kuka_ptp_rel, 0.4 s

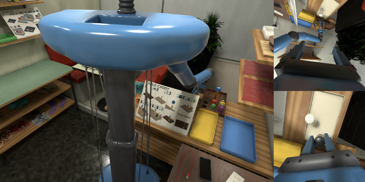R joints 38 38 52 15 -102 49, 522 -492 111, -2 33 -94, 100 7 0, 35. L joints -14 31 109 60 -106 -41, 511 -86 437, -3 -85 -53, 100 -4 0, 94. Torso joints 846. Base. Camera -708 -158 915, 82 12 -56, 16 -99 2

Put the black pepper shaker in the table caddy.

R: PTP_REL {A1 6.87, A2 1.54, A3 -1.69, A4 -1.64, A5 -1.54, A6 -7.39}
R: GRIP(31.4)
L: PTP_REL {A1 0.00, A2 0.02, A3 -0.07, A4 0.00, A5 0.02, A6 -0.03}
